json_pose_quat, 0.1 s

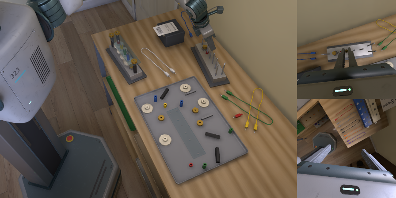R 332 -501 1228, 0 0 -100, 0 -100 0, 128. L 664 544 900, 37 21 -91, 49 -87 0, 13. Base. Camera 643 -458 1789, -17 57 -80, 97 26 -2
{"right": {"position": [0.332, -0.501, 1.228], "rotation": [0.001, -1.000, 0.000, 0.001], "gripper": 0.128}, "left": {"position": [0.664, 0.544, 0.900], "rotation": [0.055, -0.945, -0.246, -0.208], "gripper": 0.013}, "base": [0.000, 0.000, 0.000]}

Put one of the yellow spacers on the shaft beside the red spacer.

{"left": {"position": [0.664, 0.544, 0.884], "gripper": 0.000}}
